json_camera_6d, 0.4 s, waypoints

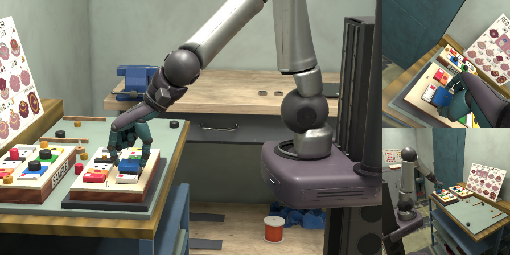R -135 73 1334, -1 96 29, -100 -3 8, 24, tips 15 20 124, 15 73 125, 7 45 63, -10 43 56, -22 42 51. Base. Camera 547, 0 -96 -29
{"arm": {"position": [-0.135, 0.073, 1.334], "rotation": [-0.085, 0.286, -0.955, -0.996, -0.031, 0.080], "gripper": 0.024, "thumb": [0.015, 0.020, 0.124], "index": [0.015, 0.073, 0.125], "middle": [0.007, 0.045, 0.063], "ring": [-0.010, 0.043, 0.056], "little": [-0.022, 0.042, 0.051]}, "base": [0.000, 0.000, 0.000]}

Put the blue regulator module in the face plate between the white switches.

{"arm": {"position": [-0.135, 0.082, 1.337], "rotation": [-0.085, 0.286, -0.955, -0.996, -0.031, 0.080], "gripper": 0.009, "thumb": [0.016, 0.037, 0.121], "index": [0.017, 0.055, 0.121], "middle": [0.007, 0.045, 0.063], "ring": [-0.011, 0.043, 0.056], "little": [-0.021, 0.042, 0.051]}, "base": [0.000, 0.000, 0.000]}
